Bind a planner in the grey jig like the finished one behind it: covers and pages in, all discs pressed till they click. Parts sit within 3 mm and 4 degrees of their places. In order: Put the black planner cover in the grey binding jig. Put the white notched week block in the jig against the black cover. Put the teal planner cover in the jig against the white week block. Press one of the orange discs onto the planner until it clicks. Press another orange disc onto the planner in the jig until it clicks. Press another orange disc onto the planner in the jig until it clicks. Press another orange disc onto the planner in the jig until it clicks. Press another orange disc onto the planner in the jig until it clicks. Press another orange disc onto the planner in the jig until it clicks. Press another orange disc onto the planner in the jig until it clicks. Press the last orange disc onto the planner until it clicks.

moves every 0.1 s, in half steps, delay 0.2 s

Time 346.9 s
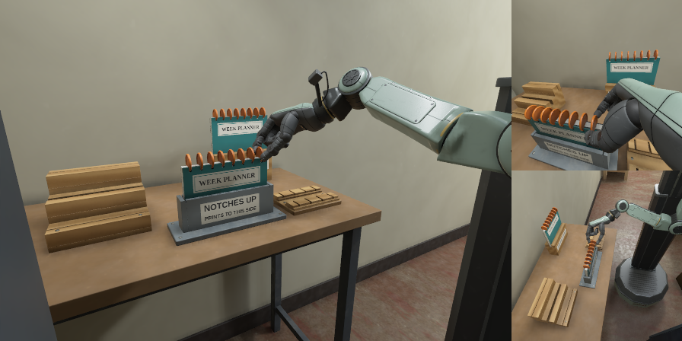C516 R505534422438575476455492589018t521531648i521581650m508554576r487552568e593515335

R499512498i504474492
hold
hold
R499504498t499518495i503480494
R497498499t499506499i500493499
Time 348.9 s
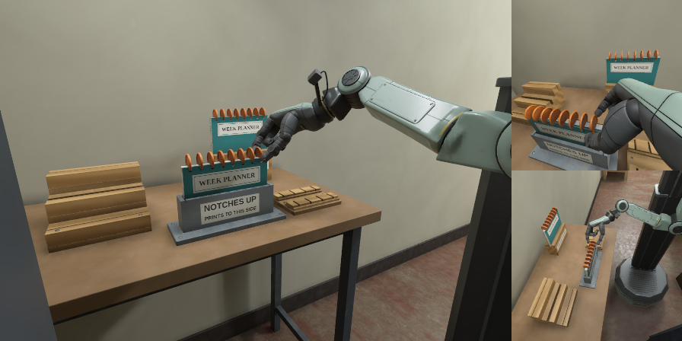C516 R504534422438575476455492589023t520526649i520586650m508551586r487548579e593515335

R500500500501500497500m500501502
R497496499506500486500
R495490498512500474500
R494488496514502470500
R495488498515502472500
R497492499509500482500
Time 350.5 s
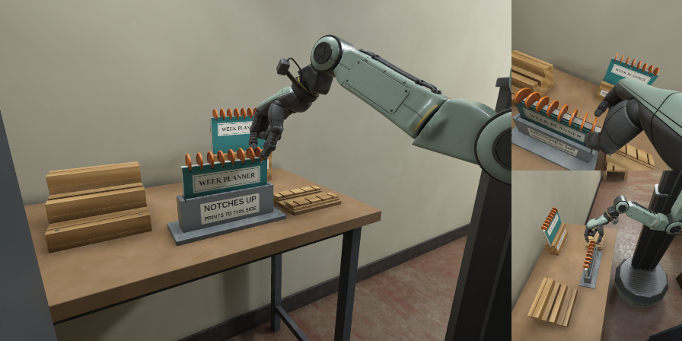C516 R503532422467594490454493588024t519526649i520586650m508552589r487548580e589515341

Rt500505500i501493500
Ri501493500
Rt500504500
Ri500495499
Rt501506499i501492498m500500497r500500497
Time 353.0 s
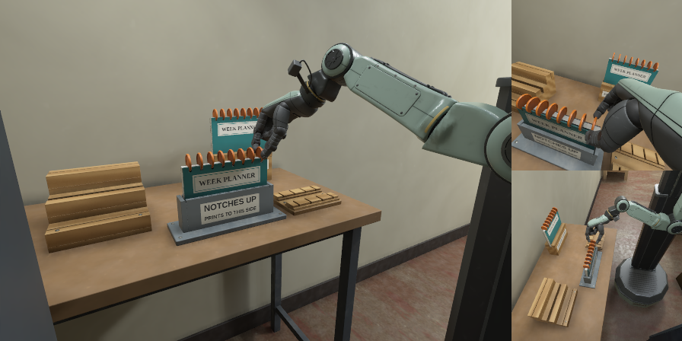C516 R504532422457589486455492589017t520531648i520579650m508554576r487552568e591515339

hold
hold
R499510498t500513497i502486497
R499502498t500500501i500499500m500500501r500500501
R497500499t500499500i500501500
hold
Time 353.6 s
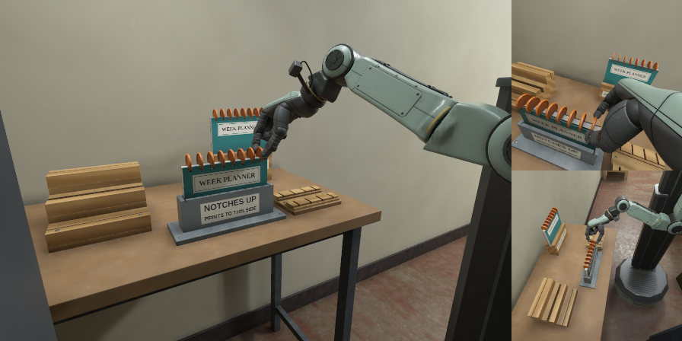C516 R504532422457589486455492589017t521530648i520580650m508554576r487552567e591515338

Rt500500499i500501499
Rt500499500i500501500
Rt500496500i499505500
Rt500493500i499508500m500499506r500498505
R500500500t499495500i499506500m500498509r500499506
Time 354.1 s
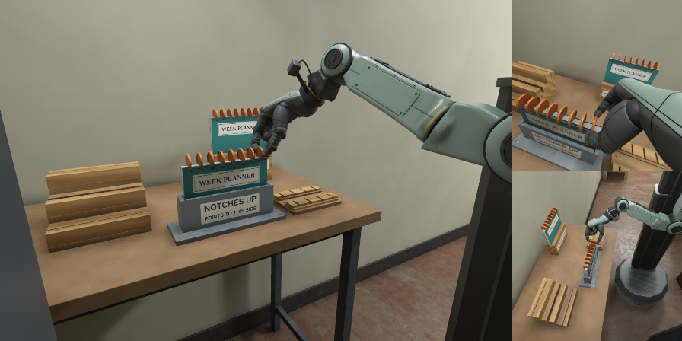C516 R504532422458590486455493589021t521528648i520583650m508554577r487552568e591515339

Rt499499500i500502500m500499509r500499506
Rt499499500i500501500m499500506r500499506
Rt499496500i500504500m499501504r500498505
R500498500t500492500i500507500r500499504
R500494500t500491500i500509500
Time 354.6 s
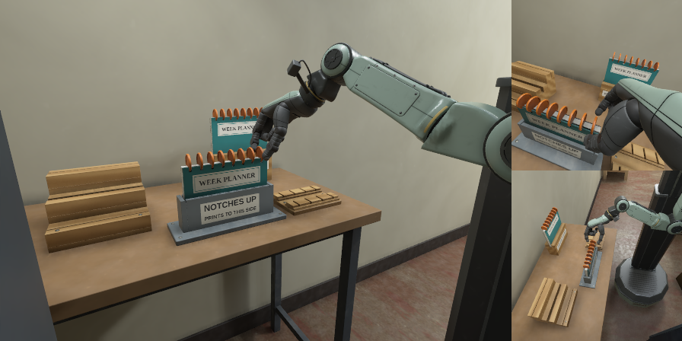C516 R504532422458590486455493589029t520523648i519590650m508552587r487549577e591515339

R500488500m500500501r500500501
R500476500
R500462500
R505444497
R514430493
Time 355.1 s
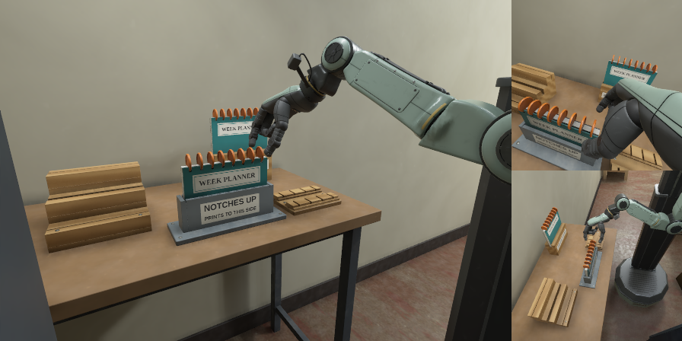C516 R504528422458590486455493589044t519513648i519599650m508553589r487549580e590515340

R537426484
R556428474
R562442471
R554456475
R538470483
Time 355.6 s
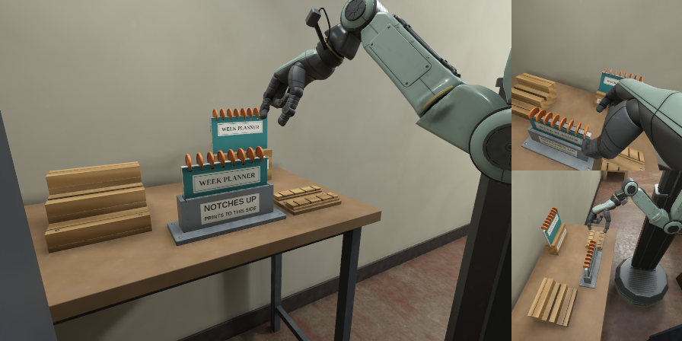C516 R513509418458590487455492589044t519513648i519600650m508553589r487549580e589515342

R524482490
R513492495
hold
hold
hold
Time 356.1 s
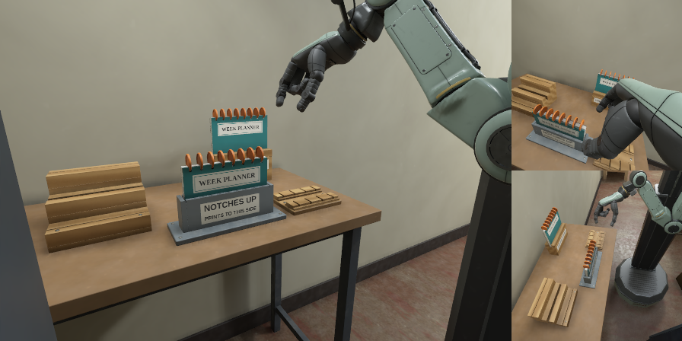C516 R521503414458590486455492589044t519513648i519600650m508553589r487549580e590515341

hold
hold
hold
hold
hold
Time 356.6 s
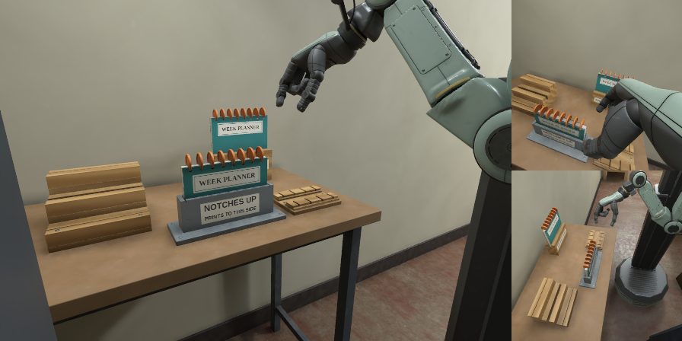C516 R521503414458590486455493589044t519513648i519600650m508553589r487549580e590515341

hold
hold
hold
hold
hold
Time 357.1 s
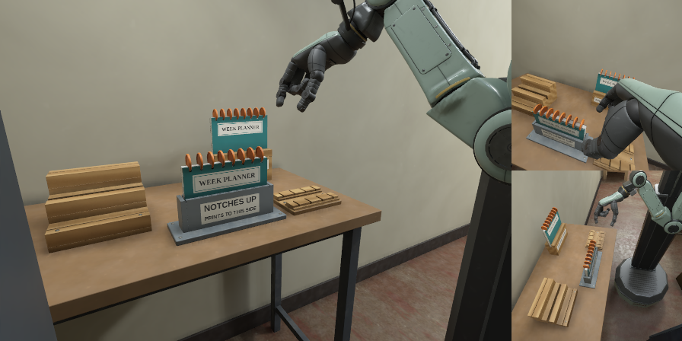C516 R521503414458590486455493589044t519513648i519600650m508553589r487549580e590515341

done
